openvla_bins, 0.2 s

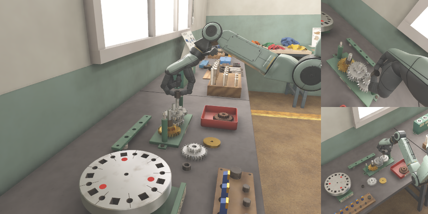R 64 -42 876, -2 96 28, -100 -2 2, 8, tips 22 36 128, 24 74 130, 8 54 76, -13 51 67. Base. Camera 395, -1 -93 -37

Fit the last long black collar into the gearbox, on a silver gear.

128 134 130 128 128 128 0 128 128 128 128 128 128 128 128 128 128 128 128 128 128 128
